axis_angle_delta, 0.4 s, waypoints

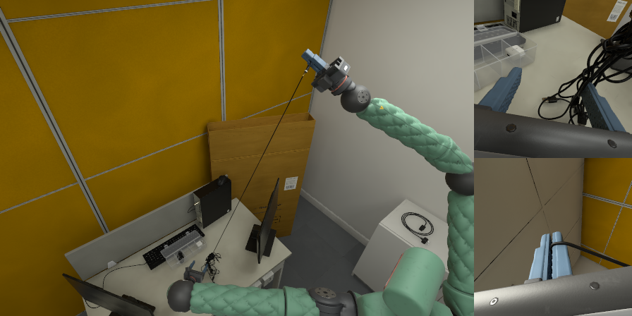R 464 427 1441, 15 81 57, 49 44 -75, 2. L 457 868 125, 95 -14 -29, -14 -99 2, 78. Camera -384 524 1702, 77 11 -63, 14 -99 1

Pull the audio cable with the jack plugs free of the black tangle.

right position: 0.0 -1.1 1.0; rotation: 0.39 -0.82 -0.43 1.1; gripper: 0.0
left position: 0.0 0.1 -0.4; rotation: 0.85 0.48 0.20 1.7; gripper: 7.7
